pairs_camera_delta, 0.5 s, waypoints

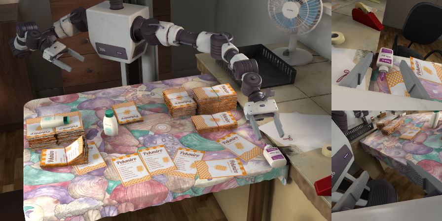R -419 -217 1989, 86 50 -7, -35 50 -79, 104. L 362 89 1484, 19 81 -55, -98 12 -16, 71. Camera 902, -2 -86 -50

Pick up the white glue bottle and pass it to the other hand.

R: position x=+0 y=+1 z=+0 | L: position x=+6 y=+45 z=-16 rotation rx=+0.1 ry=+0.0 rz=+0.0 grip=-5
